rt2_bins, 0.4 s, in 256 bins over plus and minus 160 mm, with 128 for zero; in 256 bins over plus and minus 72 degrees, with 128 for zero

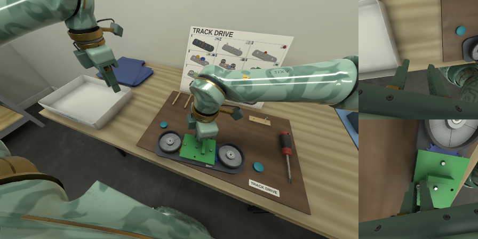R 402 44 60, 0 1 -100, -87 -50 -1, 8. L 408 352 191, 0 0 -100, -39 -92 0, 35. Base. Camera 176 28 425, 59 23 -78, 36 -93 0

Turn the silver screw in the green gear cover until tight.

0 128 128 128 127 128 39 240 128 128 128 128 128 128 173 128 128 128
